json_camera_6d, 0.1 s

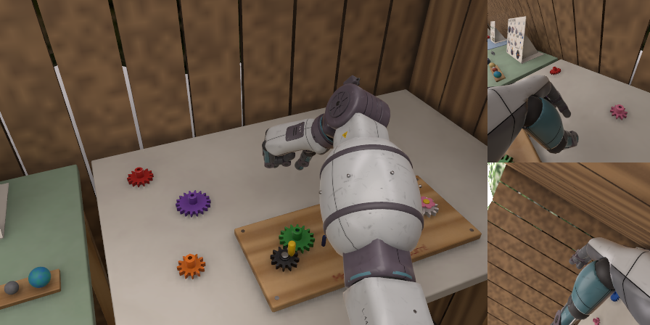R 475 -194 745, -99 -14 6, 14 -66 74, 119, tips 21 -14 152, 30 130 154, 6 130 155. L 96 1 941, 7 49 87, 99 5 -11, 17, tips 21 -32 153, 23 -85 155, 9 -53 91. Camera 667, -2 -79 -62
{"right": {"position": [0.475, -0.194, 0.745], "rotation": [0.065, -0.737, -0.673, 0.135, -0.662, 0.737], "gripper": 0.119, "thumb": [0.021, -0.014, 0.152], "index": [0.030, 0.130, 0.154], "middle": [0.006, 0.130, 0.155]}, "left": {"position": [0.096, 0.001, 0.941], "rotation": [0.097, -0.871, 0.482, 0.993, 0.050, -0.110], "gripper": 0.017, "thumb": [0.021, -0.032, 0.153], "index": [0.023, -0.085, 0.155], "middle": [0.009, -0.053, 0.091]}}

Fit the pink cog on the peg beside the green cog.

{"right": {"position": [0.475, -0.194, 0.745], "rotation": [0.064, -0.737, -0.672, 0.134, -0.661, 0.738], "gripper": 0.119, "thumb": [0.021, -0.013, 0.152], "index": [0.030, 0.130, 0.154], "middle": [0.006, 0.130, 0.155]}, "left": {"position": [0.093, -0.034, 0.987], "rotation": [0.128, -0.873, 0.471, 0.988, 0.071, -0.137], "gripper": 0.018, "thumb": [0.021, -0.032, 0.153], "index": [0.023, -0.085, 0.155], "middle": [0.008, -0.054, 0.093]}}
